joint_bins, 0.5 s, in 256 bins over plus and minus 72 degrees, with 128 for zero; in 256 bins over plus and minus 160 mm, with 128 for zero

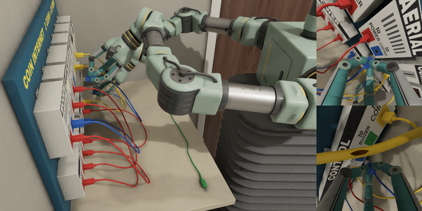R joints 91 38 -102 93 57 -53 -102, 710 -167 953, 76 20 -63, -60 -16 -78, 9, tips 0 -7 144, 16 6 146, -13 6 146. L joints 94 4 -77 83 85 -127 -53, 668 -1 1114, 75 20 -63, 61 16 78, 9, tips 0 7 145, 15 -5 147, -13 -6 146. Torso joints 340. Base. Camera 450 703 1504, 1 -81 -58, -100 -2 0

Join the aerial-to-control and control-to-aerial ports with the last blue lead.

128 128 128 128 128 128 128 0 128 128 128 127 128 128 128 129 128 128 128 128 127 128 128 127 0 128 129 128 127 128 128 128 128 128 128 128 128 128
